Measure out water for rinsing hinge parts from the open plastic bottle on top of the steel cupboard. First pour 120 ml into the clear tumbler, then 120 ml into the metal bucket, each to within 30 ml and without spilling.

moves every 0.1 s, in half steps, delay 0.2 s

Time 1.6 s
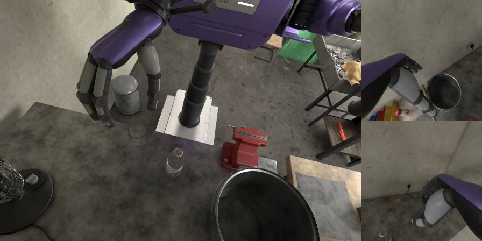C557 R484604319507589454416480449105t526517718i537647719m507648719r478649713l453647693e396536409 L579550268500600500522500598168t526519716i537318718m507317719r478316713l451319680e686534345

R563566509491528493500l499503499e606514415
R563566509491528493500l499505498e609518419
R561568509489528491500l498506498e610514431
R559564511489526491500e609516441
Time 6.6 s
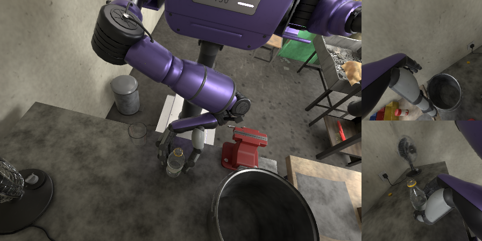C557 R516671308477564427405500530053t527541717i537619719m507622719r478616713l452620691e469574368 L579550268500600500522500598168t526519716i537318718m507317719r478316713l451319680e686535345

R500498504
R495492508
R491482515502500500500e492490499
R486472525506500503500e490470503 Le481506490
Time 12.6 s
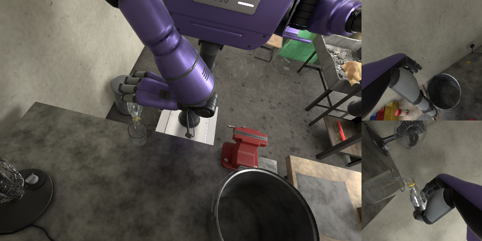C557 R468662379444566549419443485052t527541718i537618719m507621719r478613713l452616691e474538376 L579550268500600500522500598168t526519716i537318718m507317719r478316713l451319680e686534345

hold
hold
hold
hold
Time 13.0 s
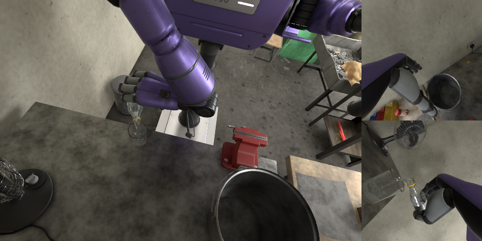C557 R468662379443567549419443485052t527541718i537618719m507621719r478613713l452616691e474537376 L579550268500600500522500598168t526519716i537318718m507317719r478316713l451319680e686534345

hold
hold
hold
hold
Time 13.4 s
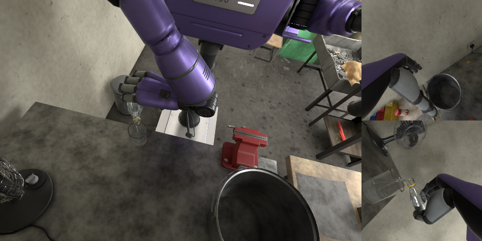C557 R468662379443567549419443485052t527541718i537618719m507621719r478613713l452616691e474537376 L579550268500600500522500598168t526519716i537318718m507317719r478316713l451319680e686534345

hold
hold
hold
hold
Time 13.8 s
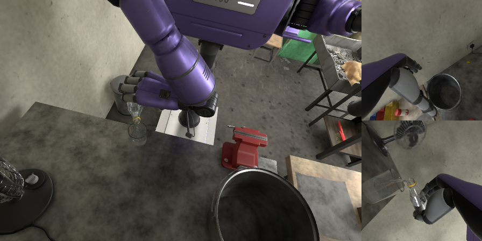C557 R468662379443567549419443485052t527541718i537618719m507621719r478613713l452616691e474537376 L579550268500600500522500598168t526519716i537318718m507317719r478316713l451319680e686534345

hold
hold
hold
hold
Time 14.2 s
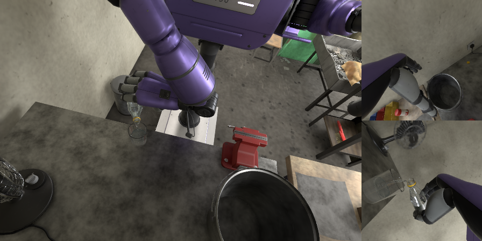C557 R468662379443567549419443485052t527541718i537618719m507621719r478613713l452616691e474537376 L579550268500600500522500598168t526519716i537318718m507317719r478316713l451319680e686534345

hold
hold
hold
hold
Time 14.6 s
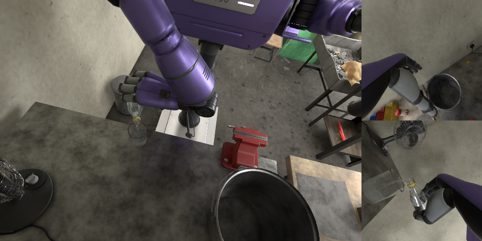C557 R468662379443567549419443485052t527541718i537618719m507621719r478613713l452616691e474537376 L579550268500600500522500598168t526519716i537318718m507317719r478316713l451319680e686534345

hold
hold
R500498502
R500504504494500499500
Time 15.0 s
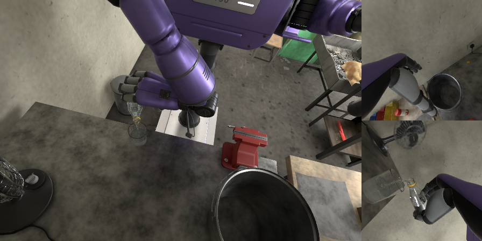C557 R468662379443567549419443485052t527541718i537618719m507621719r478613713l452616691e474537376 L579550268500600500522500598168t526519716i537318718m507317719r478316713l451319680e686534345

R501508506486500497500e480518494
R501510506482500496500e462526493
R500512504480502494500e455530492
R500512504480502494500e460530493
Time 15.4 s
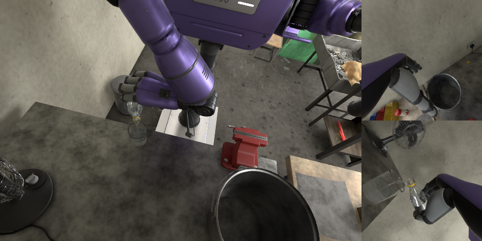C557 R468664379444571543419443489052t527541718i537618719m507621719r478613713l452616691e471538376 L580550268500600500522500598168t526519716i537318718m507317719r478316713l451319680e686534345

R502510504484502497500e468526493
R504506504490502497500e472528494
R502502502494500497500e474530494
R500500502
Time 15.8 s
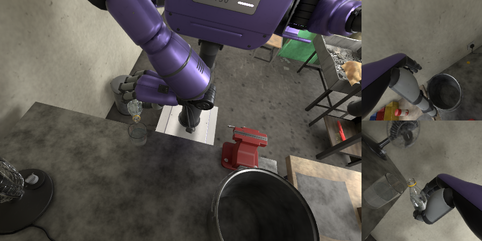C557 R468667378447578533417445497052t527541718i537618719m507621719r478613713l452616691e464541376 L579550268500600500522500598168t526519716i537318718m507317719r478316713l451319680e686534345

R500500502500502500500
hold
hold
hold
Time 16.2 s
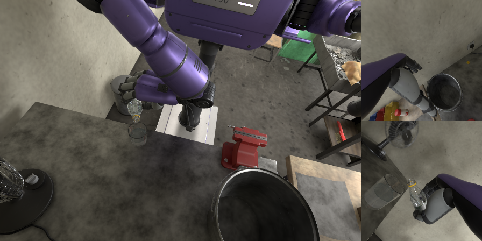C557 R468668378448579531416445499052t527541718i537618719m507621719r478613713l452616691e462542375 L579550268500600500522500598168t526519716i537318718m507317719r478316713l451319680e686534345

hold
hold
hold
hold
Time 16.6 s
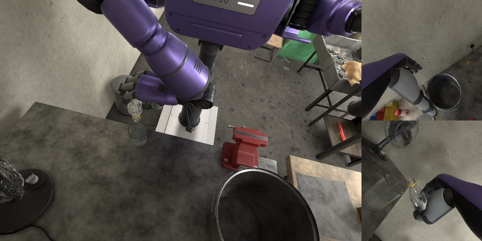C557 R468668378448579532416445499052t527541718i537618719m507621719r478613713l452616691e462542375 L579550268500600500522500598168t526519716i537318718m507317719r478316713l451319680e686534345

R504494502
R510486497496496500500e496508498
R519474490492492499500e500498500
R528462482488490499500e512482505
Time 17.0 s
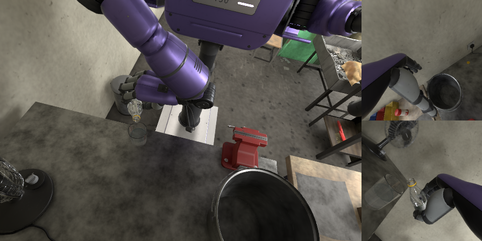C557 R469667378447579531416445498052t527541718i537618719m507621719r478613713l452616691e462542376 L579550268500600500522500598168t526519716i537318718m507317719r478316713l451319680e686534345

R534452473486486499500e525472508
R544444460488482499500e535464511
R547442446490478501500e541460514
R550442436492476501500e545464514
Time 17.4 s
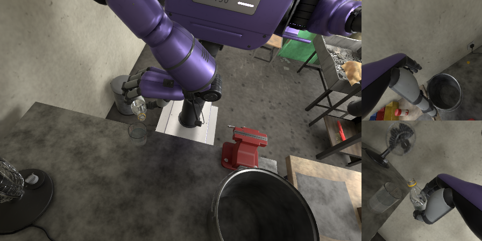C557 R475659371446582518416446495052t527541718i537618719m507621719r478613713l452616691e467533378 L579550268500600500522500598168t526519716i537318718m507317719r478316713l451319680e686534345

R550444432492474503500e541470514
R548446428494472503500e539472513
R546452428496470504500
R547452426495470506500
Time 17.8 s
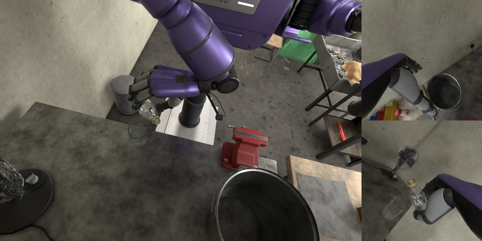C557 R486647355443582504419444482052t527541718i537618719m507621719r478613713l452616691e477524383 L579550268500600500522500598168t526519716i537318718m507317719r478316713l451319680e686534345

R545454424495468506500e518496504
R545456422495468506500e506502499
R543456421495470506500e500508496
R541456421494470505500e493512493
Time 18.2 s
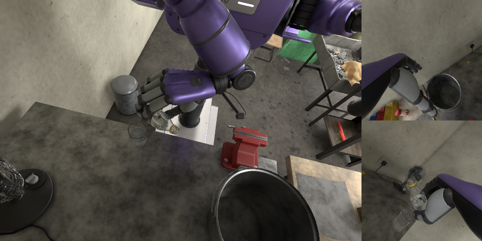C557 R496636337439579492428441464052t527541718i537618719m507621719r478613713l452616691e483520385 L580550268500600500521500598168t526519716i537318718m507317719r478316713l451319680e686534345

R543456421492470503500e483518488
R543456421492472501500e475524484
R541458421492474501500e468532481
R539460419490476497500e462544477
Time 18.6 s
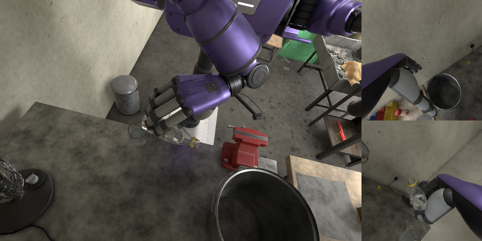C557 R506627318439576480439438450052t527541718i537618719m507621719r478613713l452616691e482521384 L579550268500600500522500598168t526519716i537318718m507317719r478316713l451319680e687534345

R539460417488480495500e462554473
R541462417489484493500e471562469
R541468415489488493500e481572468
R539480415490488499500e497584466
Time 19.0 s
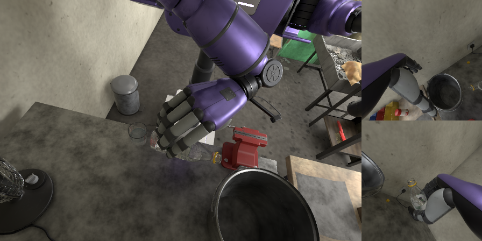C557 R516618299442576470446437444052t527541718i537618719m507621719r478613713l452616691e477530379 L579550268500600500521500598168t526519716i537318718m507317719r478316713l451319680e687534345

R539494417493486507500e509590467
R532502429495486512500e517584471
R527506444493484513500e512576477
R519506462491484511500e504562482
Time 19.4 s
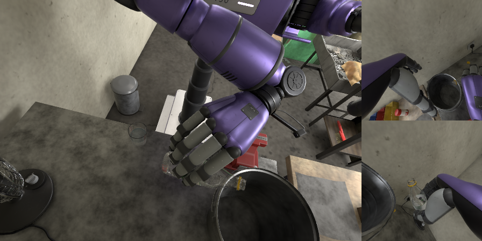C557 R525614280442575469450437440052t527541718i537618719m507621719r478613713l452616691e482545374 L579550268500600500521500598168t526519716i537318718m507317719r478316713l451319680e687534345

R512504475493486509500e499546488
R503500486e495526494
Re488520495
hold
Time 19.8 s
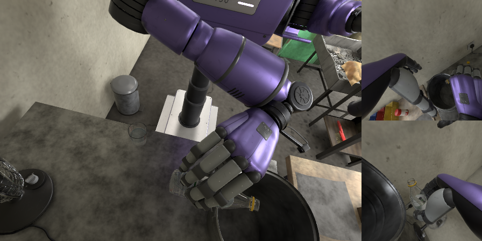C557 R529615271438570465460433437052t527541718i537618719m507621719r478613713l452616691e484552372 L579550268500600500522500598168t526519716i537318718m507317719r478316713l451319680e686534345

hold
hold
hold
R502498504
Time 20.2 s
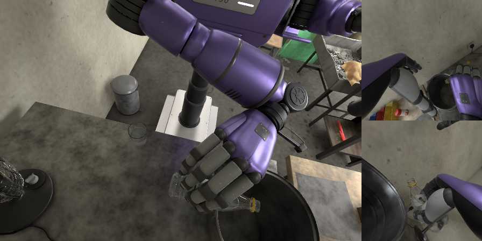C557 R529615270439569462461432438052t527541718i537618719m507621719r478613713l452616691e482552372 L579550268500600500522500598168t526519716i537318718m507317719r478316713l451319680e686534345

hold
hold
hold
hold
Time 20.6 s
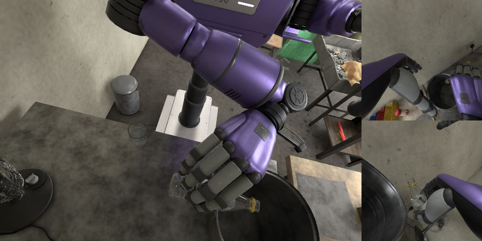C557 R529615270439569462461432438052t527541718i537618719m507621719r478613713l452616691e482552372 L579550268500600500522500598168t526519716i537318718m507317719r478316713l451319680e686534345

hold
hold
hold
hold
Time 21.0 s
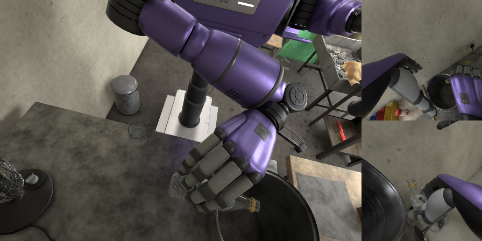C557 R529615270439569462461432438052t527541718i537618719m507621719r478613713l452616691e482552372 L579550268500600500522500598168t526519716i537318718m507317719r478316713l451319680e686534345

hold
R502498504500500502500
R500500502503500510500e513532493
R500500500506500519500e517544491
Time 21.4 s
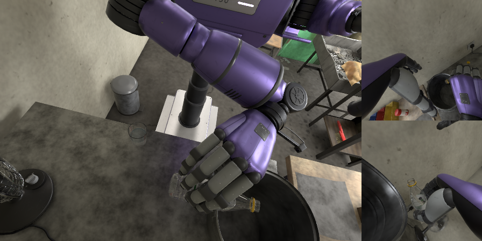C557 R529615270439569462461432438052t527541718i537618719m507621719r478613713l452616691e482552372 L579550268500600500522500598168t526519716i537318718m507317719r478316713l451319680e686534345

R500500500506500521500e523542492
R502498502504500520500
R502492502503498516500
R504486504501498512500
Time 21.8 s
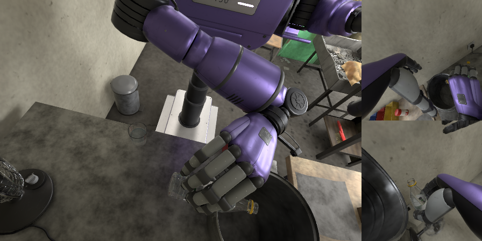C557 R528615270430562466470431435052t527541718i537618719m507621719r478613713l452616691e487557371 L580550268500600500521500598168t526519716i537318718m507317719r478316713l451319680e686534345

R502484504501498508500
R502486502503498508500
R502488502503498508500
R504488502501500506500e510518497
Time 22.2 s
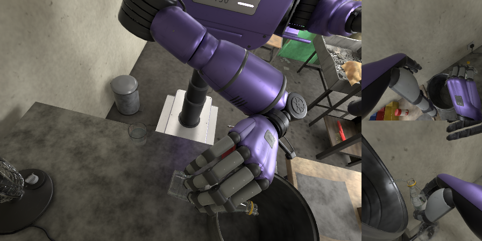C557 R528613270424556466477429433052t527541718i537618719m507621719r478613713l452616691e490555372 L579550268500600500522500598168t526519716i537318718m507317719r478316713l451319680e686534345

R504488504502500504500
R502492504502500504500
hold
R502496502
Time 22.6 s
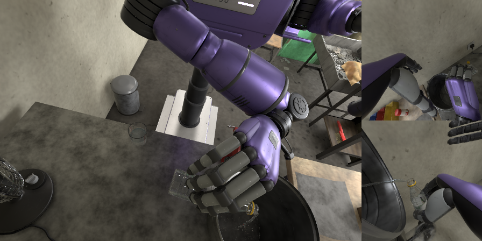C557 R528611270421553468481430431052t527541718i537618719m507621719r478613713l452616691e491554372 L579550268500600500522500598168t526519716i537318718m507317719r478316713l451319680e687534345

hold
R500496504
hold
hold
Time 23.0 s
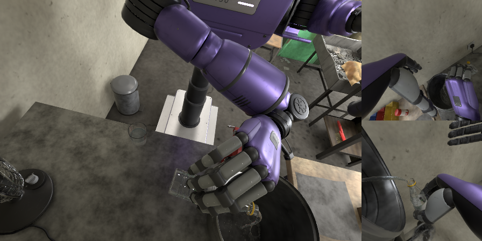C557 R528611270421552468482430431052t527541718i537618719m507621719r478613713l452616691e491554372 L579550268500600500522500598168t526519716i537318718m507317719r478316713l451319680e686534345

hold
hold
hold
hold
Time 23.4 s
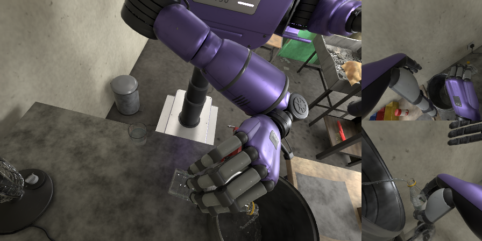C557 R528611270421552468482429432052t527541718i537618719m507621719r478613713l452616691e491554372 L579550268500600500522500598168t526519716i537318718m507317719r478316713l451319680e686534345

R502498504500500502500
hold
hold
R500496504
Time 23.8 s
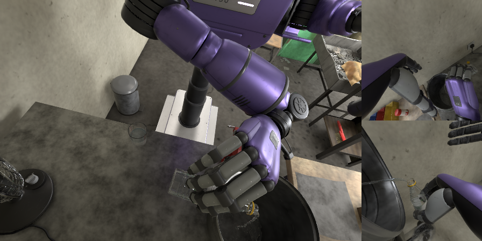C557 R528611270421551468482429431052t527541718i537618719m507621719r478613713l452616691e492554372 L579550268500600500522500598168t526519716i537318718m507317719r478316713l451319680e686534345

hold
hold
hold
hold
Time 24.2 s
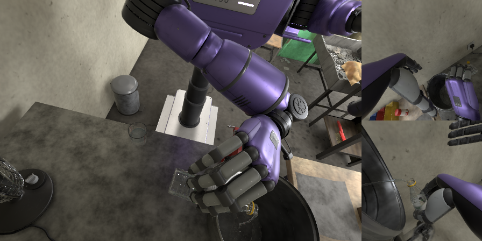C557 R528610270421551468482429432052t527541718i537618719m507621719r478613713l452616691e492554372 L579550268500600500522500598168t526519716i537318718m507317719r478316713l451319680e686534345

hold
hold
hold
hold
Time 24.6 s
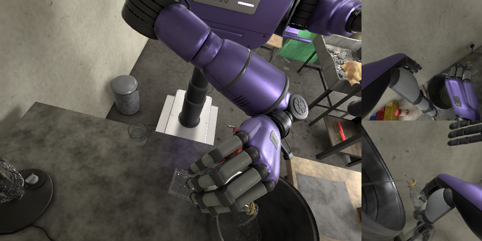C557 R528610270421551468482429432052t527541718i537618719m507621719r478613713l452616691e492554372 L579550268500600500522500598168t526519716i537318718m507317719r478316713l451319680e686534345

hold
hold
hold
R500498504500500498500
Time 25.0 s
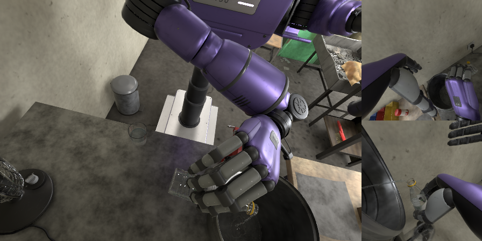C557 R528610270421551468482429432052t527541718i537618719m507621719r478613713l452616691e492554372 L579550268500600500522500598168t526519716i537318718m507317719r478316713l451319680e686534345

R500504504499500492500
R498510504495500488500
R496514504493500483500
R496514504494500479500
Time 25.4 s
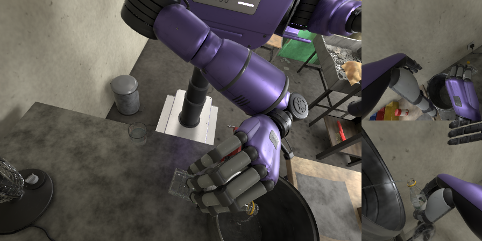C557 R528612270423554467479430432052t527541718i537618719m507621719r478613713l452616691e489555372 L580550268500600500522500598168t526519716i537318718m507317719r478316713l451319680e687534345

R498508504494500479500
R498502504495502484500
R500498504497502490500
R500498504499502494500
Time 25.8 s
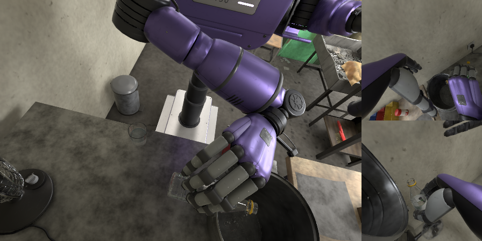C557 R528615270432563463469430436052t527541718i537618719m507621719r478613713l452616691e483557371 L579550268500600500522500598168t526519716i537318718m507317719r478316713l451319680e687534345

R502498504
hold
hold
hold
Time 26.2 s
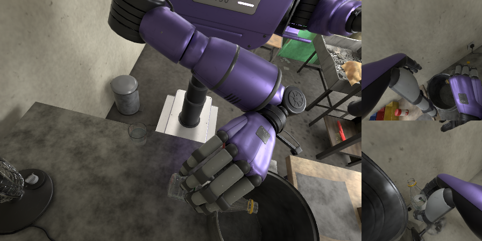C557 R528616270435566463466431437052t527541718i537618719m507621719r478613713l452616691e483557371 L579550268500600500522500598168t526519716i537318718m507317719r478316713l451319680e687534345

hold
hold
R500496504
hold
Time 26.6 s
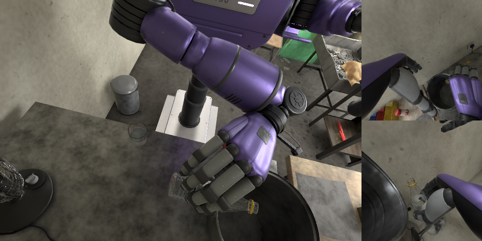C557 R528615270434566463466431437052t527541718i537618719m507621719r478613713l452616691e483557371 L579550268500600500522500598168t526519716i537318718m507317719r478316713l451319680e686534345

hold
hold
hold
hold
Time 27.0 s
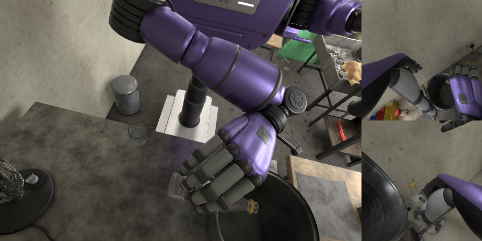C557 R528615270434566463466431437052t527541718i537618719m507621719r478613713l452616691e483557371 L579550268500600500522500598168t526519716i537318718m507317719r478316713l451319680e686534345

hold
hold
hold
hold
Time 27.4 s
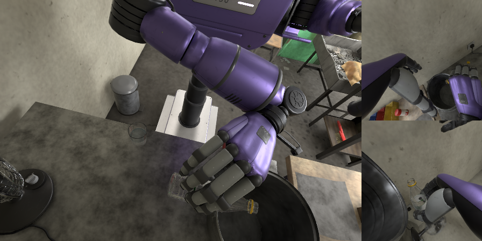C557 R528615270434566463466431437052t527541718i537618719m507621719r478613713l452616691e483557371 L579550268500600500522500598168t526519716i537318718m507317719r478316713l451319680e686534345

hold
R497494514498502496500e498498502
R494490526497504490500e501474506
R491484537495508486500e503454512
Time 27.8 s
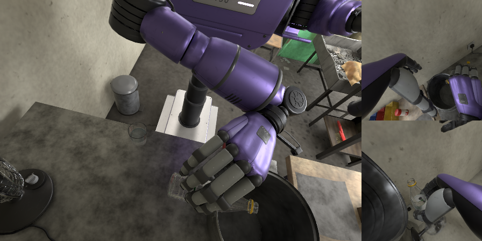C557 R528615270434566463465431437052t527541718i537618719m507621719r478613713l452616691e483556371 L579550268500600500522500598168t526519716i537318718m507317719r478316713l451319680e686534345

R490482545496512482500e509448515
R489486553494516479500e515446517
R491490557494520477500e520446520
R493496556494524477500e529456519
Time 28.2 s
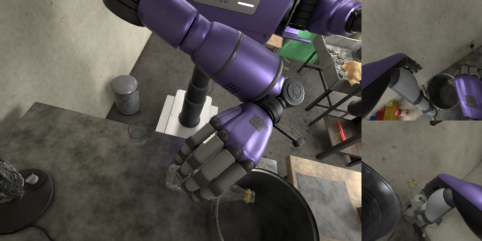C557 R526614278441572462454432443052t527541718i537618719m507621719r478613713l452616691e482541375 L579550268500600500522500598168t526519716i537318718m507317719r478316713l451319680e686534345

R498500552496526478500e537468515
R502508546496528480500e541484510
R504516543494528481500e542498504
R503526538492526481500e530510499
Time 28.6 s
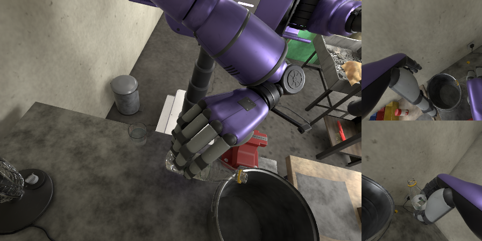C557 R525615290451579463434438458052t527542718i537618719m507621719r478613713l452616691e485530380 L579550268500600500522500598168t526519716i537318718m507317719r478316713l451319680e686534345

R497530534490524481500e517520493
R493536532490522481500e503530486
R489540529488520481500e491536483
R488544527486520481500e484542481
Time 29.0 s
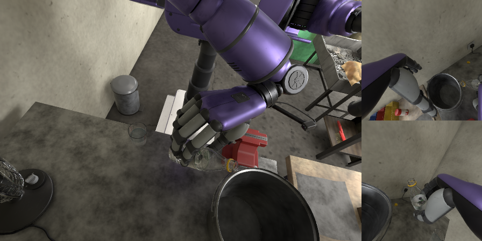C557 R525621297458582462418447477052t527542718i537618719m507621719r478613713l452616691e487530380 L580550268500600500522500598168t526519716i537318718m507317719r478316713l451319680e686534345

R488548527484518479500e480546478
R486550525484518481500e476550478
R486552525484516481500e472560475
R486554523482516480500
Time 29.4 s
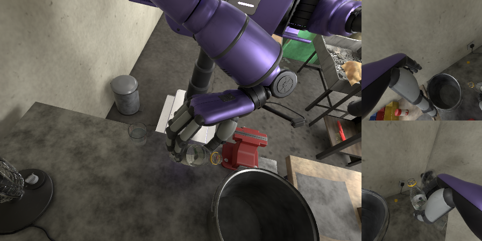C557 R523631302466582454408460496052t527542718i537618719m507621719r478613713l452616691e482536377 L580550268500600500522500598168t526519716i537318718m507317719r478316713l451319680e686534345

R484556523479516482500
R486558523479516482500e474570478
R486562523479516482500e472578477
R484568521479516484500e478580480
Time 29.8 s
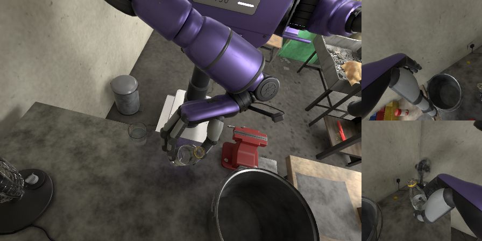C557 R520643306473577442404475512052t527542718i537618719m507621719r478613713l452616691e475547373 L579550268500600500522500598168t526519716i537318718m507317719r478316713l451319680e686534345

R486570517477514486500e483582483
R491566515483512488500e483576486
R493560511487510491500e491570489
R495546508493506493500e491556493
